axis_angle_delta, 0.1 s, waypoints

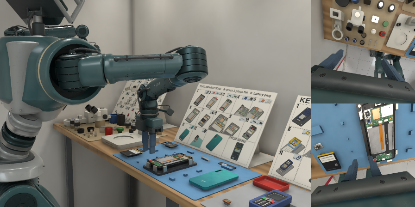R 361 -134 60, 0 0 -100, -1 -100 0, 32. L 365 430 296, 0 0 -100, 0 -100 0, 110. Base. Camera -278 -1026 415, 59 79 -17, 80 -60 1

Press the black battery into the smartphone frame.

right position: 0.4 10.3 -2.2; rotation: 0.21 0.60 0.77 0.6; gripper: 7.0
left position: 0.0 0.0 0.0; rotation: -0.95 0.07 0.32 0.1
base: 0.0 0.0 0.1
